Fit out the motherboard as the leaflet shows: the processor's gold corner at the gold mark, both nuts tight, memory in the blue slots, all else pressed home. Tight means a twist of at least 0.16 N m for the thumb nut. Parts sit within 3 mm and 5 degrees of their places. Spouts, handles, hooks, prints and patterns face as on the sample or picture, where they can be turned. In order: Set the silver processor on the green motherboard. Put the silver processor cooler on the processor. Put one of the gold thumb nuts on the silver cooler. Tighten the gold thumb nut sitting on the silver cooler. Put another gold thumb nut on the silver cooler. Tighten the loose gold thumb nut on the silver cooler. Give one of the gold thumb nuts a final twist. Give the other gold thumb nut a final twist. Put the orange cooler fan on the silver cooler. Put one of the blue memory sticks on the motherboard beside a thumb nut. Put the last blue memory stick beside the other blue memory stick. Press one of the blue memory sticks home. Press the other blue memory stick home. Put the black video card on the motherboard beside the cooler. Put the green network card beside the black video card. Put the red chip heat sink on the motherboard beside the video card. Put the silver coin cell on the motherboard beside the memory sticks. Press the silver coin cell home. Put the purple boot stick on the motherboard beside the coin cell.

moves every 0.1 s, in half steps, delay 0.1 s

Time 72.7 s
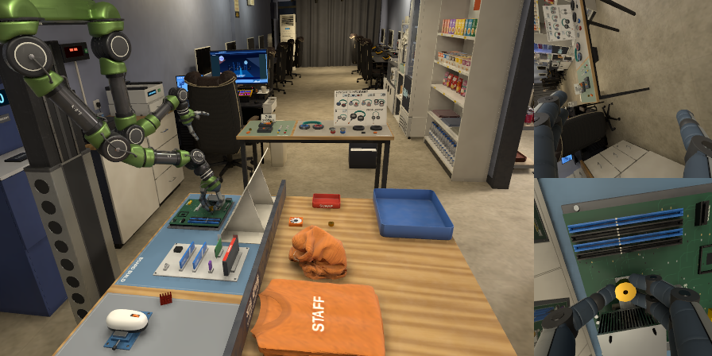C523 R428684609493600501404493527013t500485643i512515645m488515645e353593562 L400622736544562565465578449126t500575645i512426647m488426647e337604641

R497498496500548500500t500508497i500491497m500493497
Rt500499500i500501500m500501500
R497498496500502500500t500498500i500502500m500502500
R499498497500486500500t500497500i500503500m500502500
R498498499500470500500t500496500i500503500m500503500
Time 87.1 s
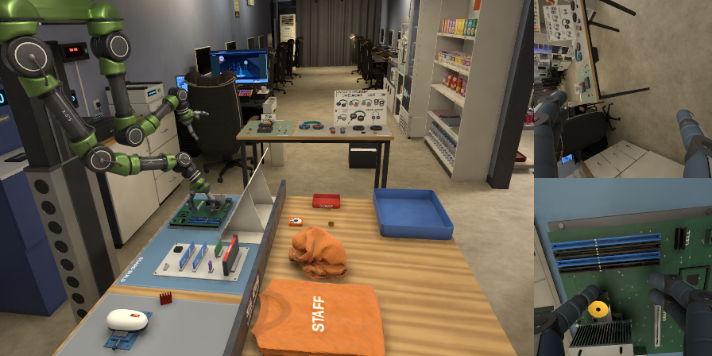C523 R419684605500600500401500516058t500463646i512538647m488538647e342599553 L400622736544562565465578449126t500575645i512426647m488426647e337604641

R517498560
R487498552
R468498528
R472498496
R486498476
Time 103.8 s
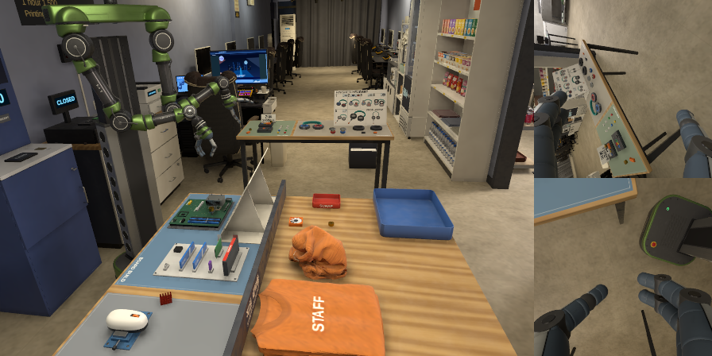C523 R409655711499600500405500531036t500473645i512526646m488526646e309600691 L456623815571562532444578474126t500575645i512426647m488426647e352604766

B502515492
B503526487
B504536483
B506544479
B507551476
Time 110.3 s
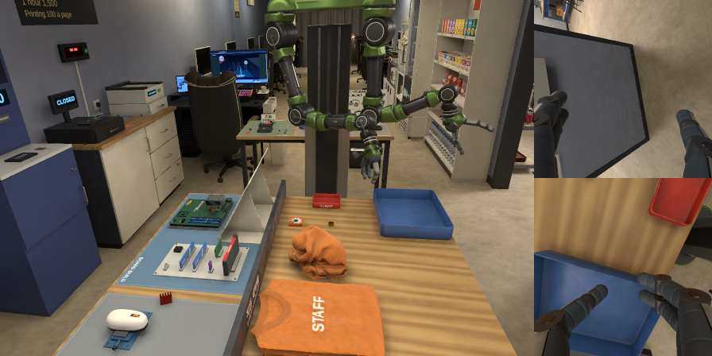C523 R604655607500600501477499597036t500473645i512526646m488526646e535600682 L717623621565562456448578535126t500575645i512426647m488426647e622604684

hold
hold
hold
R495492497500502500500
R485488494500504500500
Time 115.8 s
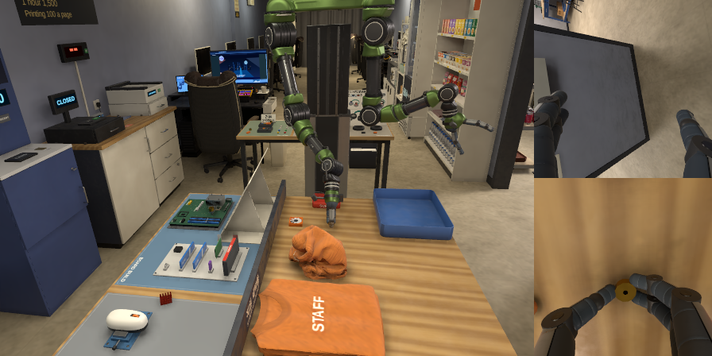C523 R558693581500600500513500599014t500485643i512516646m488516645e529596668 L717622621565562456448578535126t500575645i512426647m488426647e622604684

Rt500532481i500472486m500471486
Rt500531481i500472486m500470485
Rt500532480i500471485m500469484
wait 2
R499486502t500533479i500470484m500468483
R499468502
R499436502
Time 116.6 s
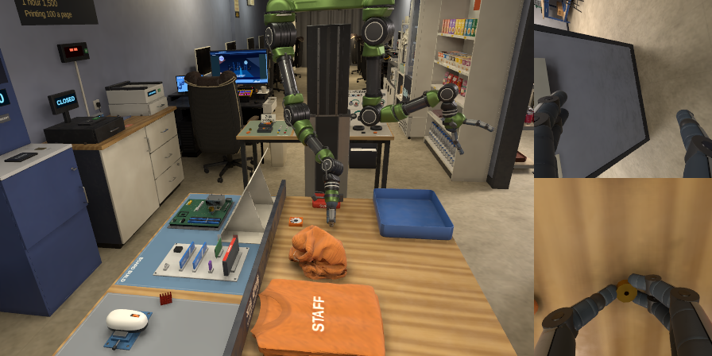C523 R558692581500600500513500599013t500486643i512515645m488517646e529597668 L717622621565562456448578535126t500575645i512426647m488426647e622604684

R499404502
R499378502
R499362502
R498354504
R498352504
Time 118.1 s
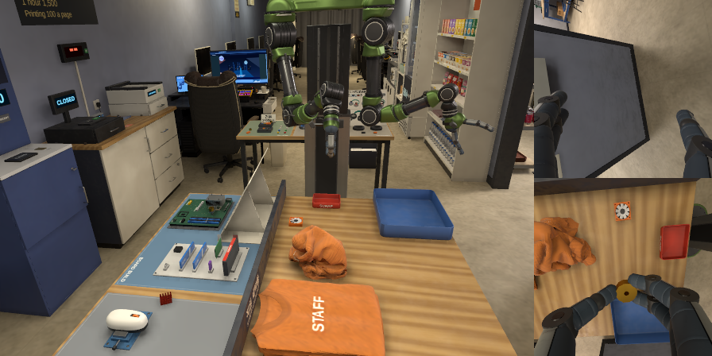C523 R555613582500600500516500599013t500486643i512514645m488516645e527598671 L717622621565562456448578535126t500575645i512426647m488426647e622604684

R387448561503532499500
R376476568503536499500
R369496572503536499500
R368508573502538501500
R368512573502538501500
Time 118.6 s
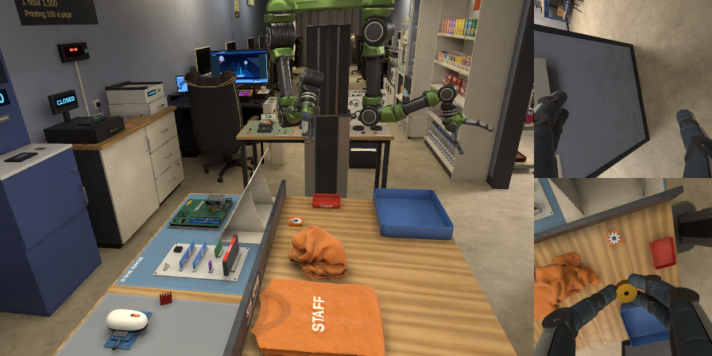C523 R533604594501600501537499593013t500486643i512514645m488516645e521600675 L717622621565562456448578534126t500575645i512426647m488426647e622604684

R369514572502538501500t500531481i500471484m500467482
R369514572503538499500
R369512572503538499500
R369512572500538500500
R369512572502536501500
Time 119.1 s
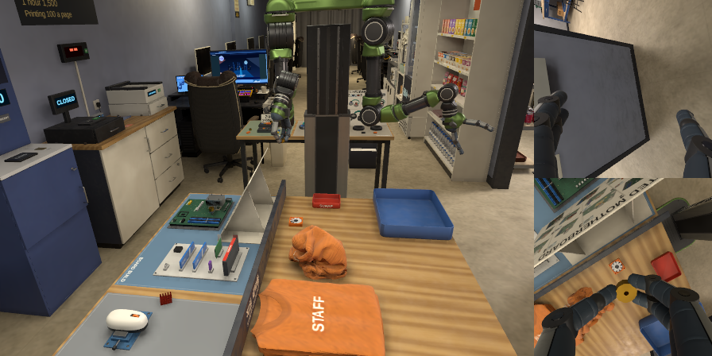C523 R507607608502600501560497580013t500486643i512514645m488516645e514603689 L717622621565562456448578534126t500575645i512426647m488426647e622604684

R369514572502536501500
R369514572502536501500
R369514572502538501500
R369512572502538501500
R369512572502538501500
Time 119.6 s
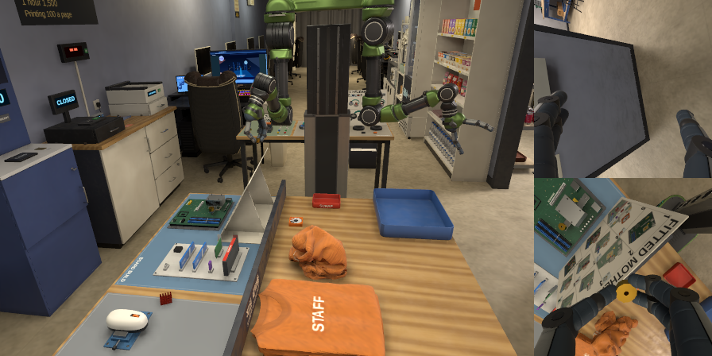C523 R480610622503600501579496562013t500486643i512514645m488516645e513604698 L717622621565562456448578534126t500575645i512426647m488426647e622604684

R369514572502538501500
R369518572502536501500
R370526570502536501500
R380542564502534501500
R393564557502530501500
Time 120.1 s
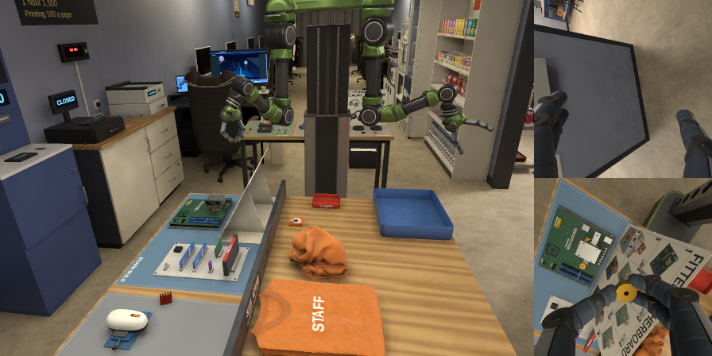C523 R454614636505600501592495539013t500486643i512514645m488516645e512604700 L717622621565562456448578535126t500575645i512426647m488426647e622604684

R415584547502524501500
R438600534502518501500
R462612523
R480618512499506502500
R492622507
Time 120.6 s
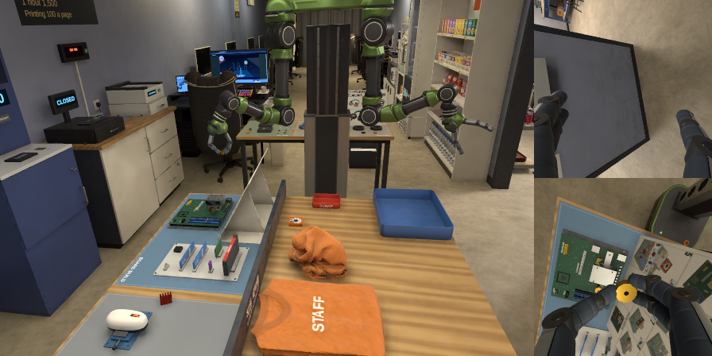C523 R440632643505600502596494526013t500486643i512514645m488516645e513604702 L717622621565562456448578534126t500575645i512426647m488426647e622604684

R498622504
R501622503t500531482m500467481
R501622503
R501620503
R501614503
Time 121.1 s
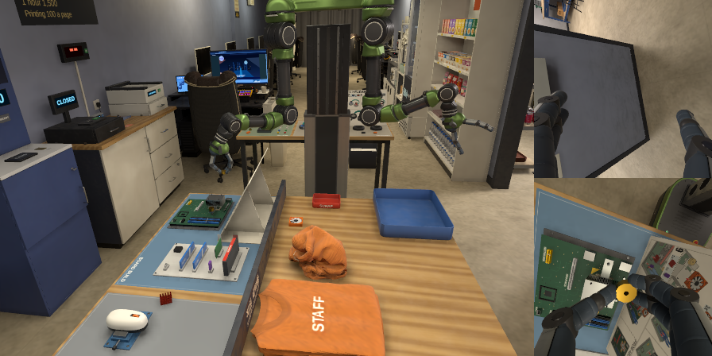C523 R439657644505600502597495525013t500486643i512514645m488516645e517604705 L717622621565562456448578534126t500575645i512426647m488426647e622604684

R501592503
R501566503
R501538503
hold
hold
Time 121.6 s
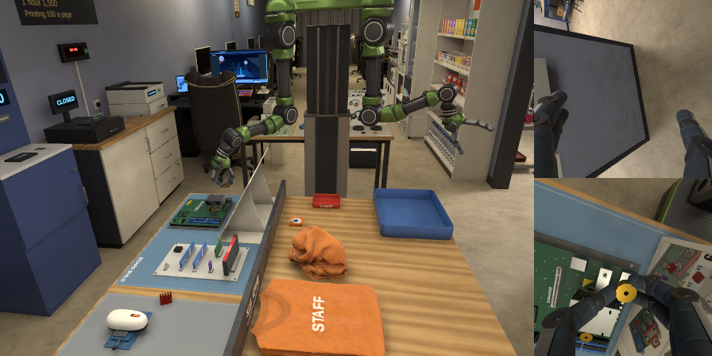C523 R439672644505600501597495525013t500486643i512514645m488516645e517604705 L717622621565562456448578535126t500575645i512426647m488426647e622604684

hold
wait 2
R492506498
R483514498501502498500
R470528493501504498500
R459538491499506497500
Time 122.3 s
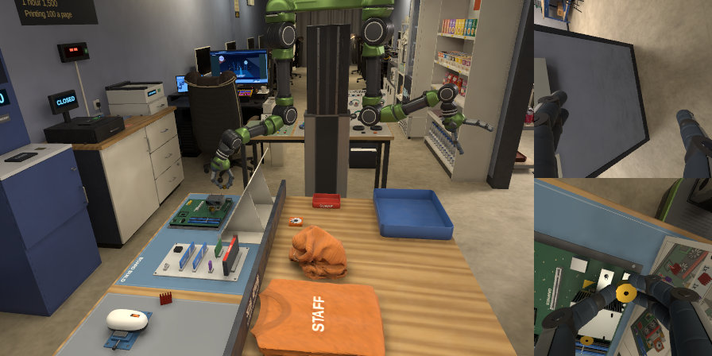C523 R438674643505600502597495525013t500486643i512514645m488516645e516604704 L717622621565562456448578534126t500575645i512426647m488426647e622604684

R461538492499506497500
R467530493
R481518497t500530483m500466480
R491508500500502500500
hold
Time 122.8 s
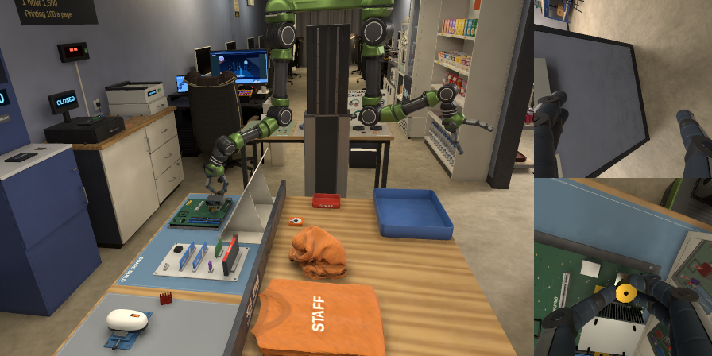C523 R432680642507600501597493522013t500486643i512514645m488516645e510604699 L717622621565562456449578535126t500575645i512426647m488426647e622604684

hold
hold
hold
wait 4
R504506502
R505514503
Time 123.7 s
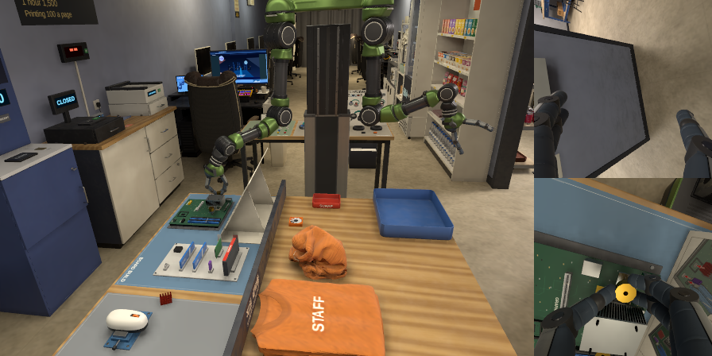C523 R431681642506600501598494521013t500485643i512514645m488516645e509604699 L717622621565562456448578534126t500575645i512426647m488426647e622604684

R505520503
R503518504500502500500
R501512503499516502500
R501506503499534502500
R503502504500550500500
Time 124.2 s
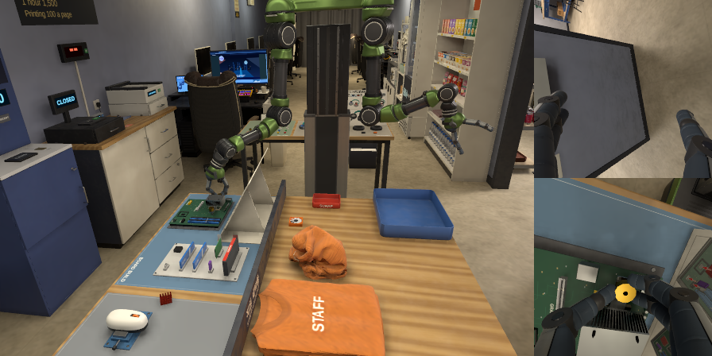C523 R432684642506600501598494517012t500485643i512513645m488516645e509604698 L717622621565562456448578534126t500575645i512426647m488426647e622604684

R503502504500562500500
R503502504500570500500
R503502504500576500500
R503502504500576500500
R503502504500570500500t500524488i500479490m500475487
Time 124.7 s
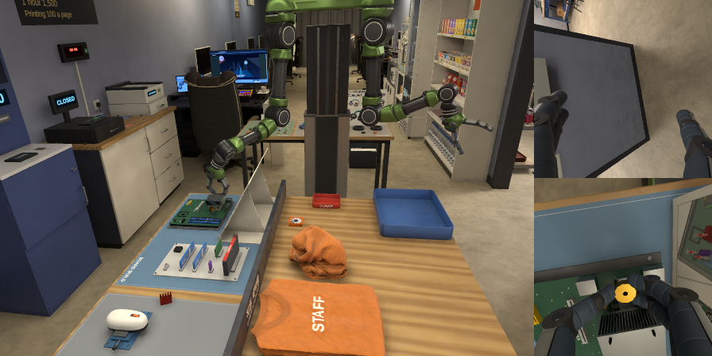C523 R432684642506600498596494473012t500485643i512513645m488515645e507604696 L717622621565562456448578534126t500575645i512426647m488426647e622604684

R503502504500548500500t500509497i500493497m500491497
Rt500499500i500501500m500501500
R501500503501502498500t500498500i500502500m500502500
R501500503501486498500t500497500i500503500m500503500
R499500502501470498500t500497500i500504500m500503500
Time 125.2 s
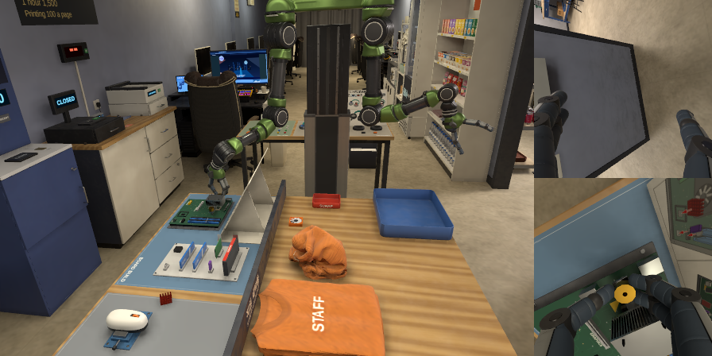C523 R432684642505600497586494450018t500482644i512515645m488518645e504604693 L717622621565562456448578534126t500575645i512426647m488426647e622604684

R499498502500458500500t500486501i500516501m500513501
R500498500500450500500t500481501i500523501m500519501
R500498500500450500500t500484501i500517501m500516501
R497498501499462502500
hold
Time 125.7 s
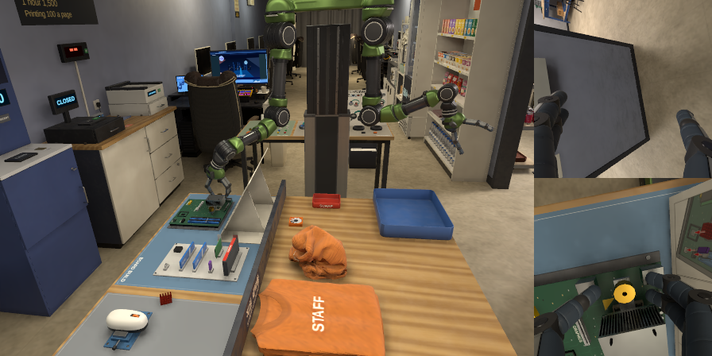C523 R432684642506600499597494477056t500463645i512536646m488536647e506604695 L717622621565562456448578534126t500575645i512426647m488426647e622604684

hold
hold
hold
R507498499501500503500
R515496497502500505500
R521496495501500507500
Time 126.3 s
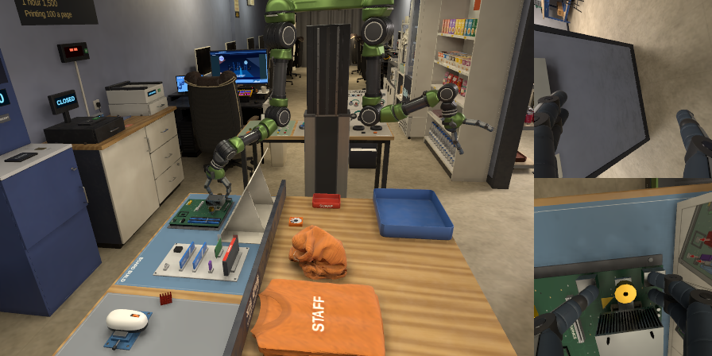C523 R432684642505600499598494483059t500462645i512537646m488538647e507604696 L717622621565562456448578535126t500575645i512426647m488426647e622604684

R520496493501500507500
R519498478502500505500
R517498466
R523500467
R528500481
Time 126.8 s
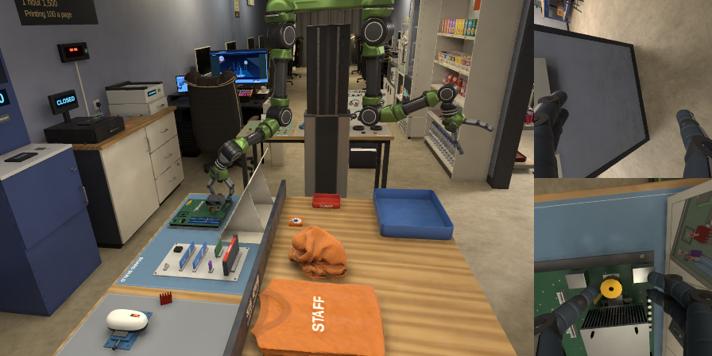C523 R436684639501600500599499483059t500462645i512537646m488538647e509604697 L717622621565562456448578534126t500575645i512426647m488426647e622604684

R523500504
R510498524
R505498537
R509500546500500500500
R519500545
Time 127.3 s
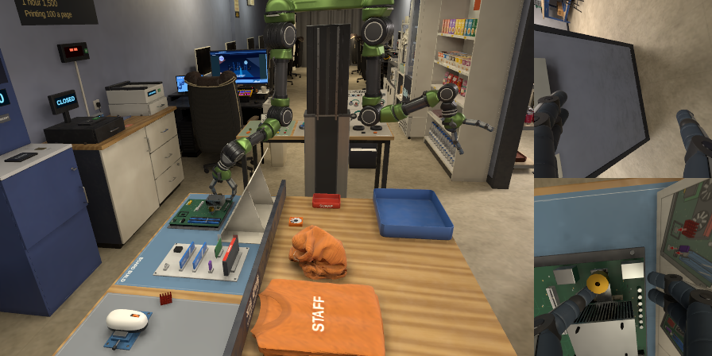C523 R439683638501600500599499484063t500458645i512537646m488538647e510604698 L717622621565562456448578535126t500575645i512426647m488426647e622604684

R526500540t500506500
R519500531t500508500
R506500522t500509500
R476500503t500508500
R454500484t500502500
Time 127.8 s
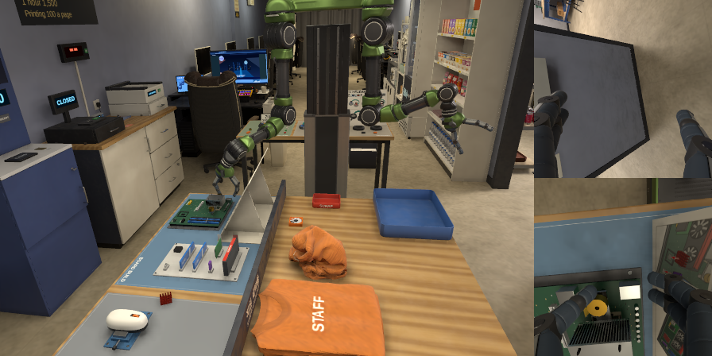C523 R441683645501600500599499484060t500461645i512537646m488538647e515604703 L717622622565562456448578534126t500575645i512426647m488426647e622604684

R458500456t500498500
R481500439t500497500
R510500448
R527498472
R526498503
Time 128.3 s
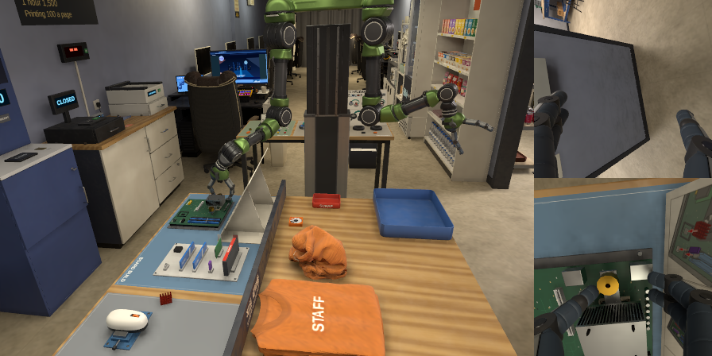C523 R436684637501600500599499484059t500462645i512537646m488538647e509604697 L717622621565562456449578535126t500575645i512426647m488426647e622604684

R513498523
R505500537
R507500545
R518500546t500504500
R526500540t500507500
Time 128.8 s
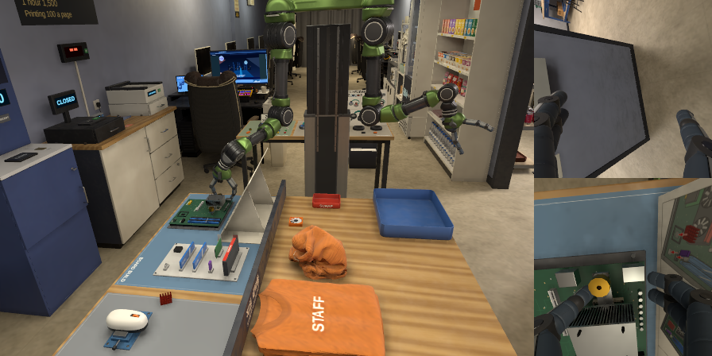C523 R439683639500600500599500484065t500456646i512537646m488538647e511604700 L717622621565562456449578535126t500575645i512426647m488426647e622604684

R521500532t500509500
R506500522t500510499
R476500503t500508499
R452500483t500502500
R458500456t500498500
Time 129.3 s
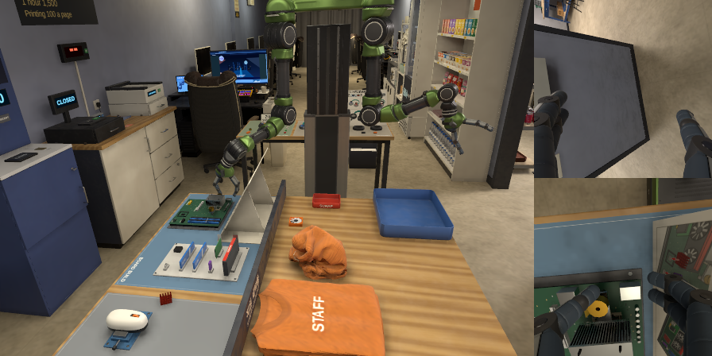C523 R441684645501600500599499484057t500464645i512537646m488538647e514604703 L717622621565562456448578534126t500575645i512426647m488426647e622604684

R481500439t500496500
R510500448t500497500
R527498472
R526498503
R513498523
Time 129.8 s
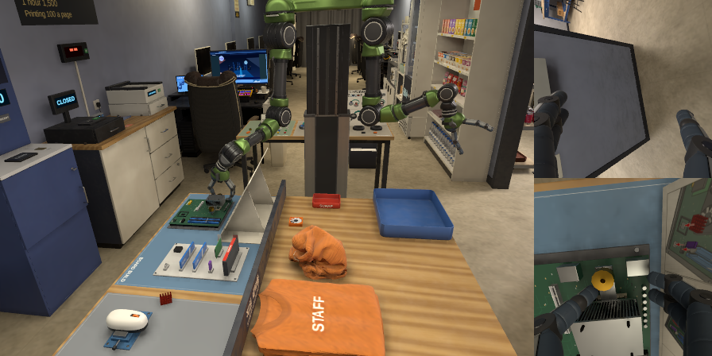C523 R437684636501600500599499484060t500461645i512537646m488538647e509604696 L717622621565562456449578535126t500575645i512426647m488426647e622604684

R505500537
R507500545
R519500545t500504500
R526500540t500507500
R521500532t500509500
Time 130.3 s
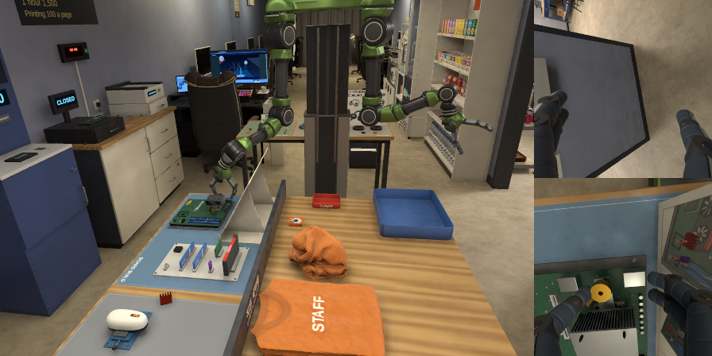C523 R439684641500600500599500484066t500455645i512537646m488538647e512604701 L716622621565562456449579535126t500575645i512426647m488426647e622604684

R505500523t500510500
R476500503t500509500
R452500483t500502500
R458500456t500498500
R481500439t500496500
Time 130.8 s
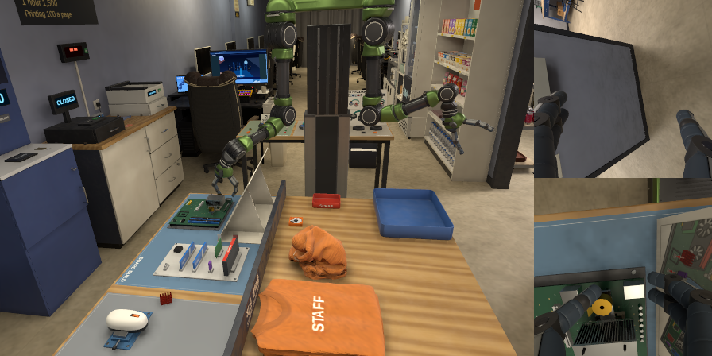C523 R439684645501600500599499484056t500465646i512537646m488538647e513604702 L717622621565562456448578534126t500575645i512426647m488426647e622604684

R510500448
R527498472
R526498503
R513498523
R505500537
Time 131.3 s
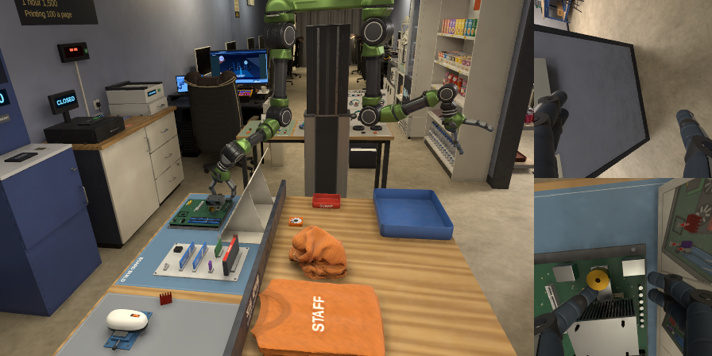C523 R439684636501600500599500484060t500461646i512537646m488538647e509604697 L717622621565562456449578535126t500575645i512426647m488426647e622604684

R507502545t500502500
R517502544t500504500
R526500540t500507499
R522500530t500508499
R508500523t500509499
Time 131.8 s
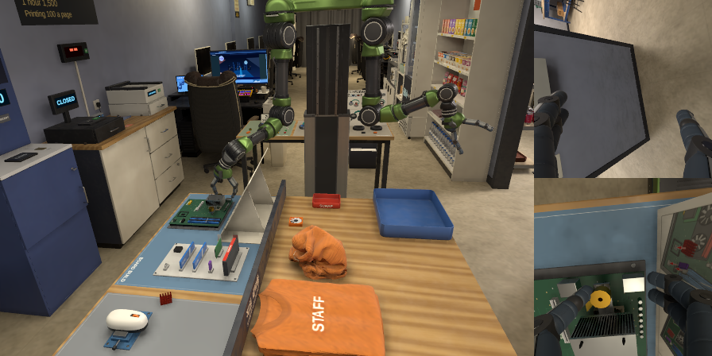C523 R440684643500600500599500484065t500455646i512537646m488538647e513604702 L716622621565562456449579534126t500575645i512426647m488426647e622604684

R476498503t500508500
R452500483t500503500
R458500456t500498500
R481500439
R510500448
